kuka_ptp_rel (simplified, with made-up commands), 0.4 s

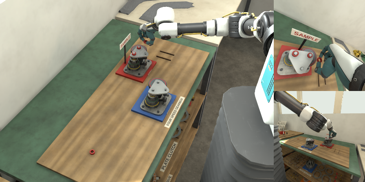R joints -4 58 87 27 -60 58, 405 -630 140, 0 -1 -100, 64 -77 1, 7, tips 18 32 106, 19 63 108, 6 45 63, -10 42 56, -22 42 51. Torso joints 400. Camera 421 648 1074, 2 -71 -70, -100 -3 1

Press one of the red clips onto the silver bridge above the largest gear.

PTP_REL {A1 -2.84, A2 -6.53, A3 17.83, A4 -8.10, A5 -11.32, A6 2.37}
GRIP(0.0)
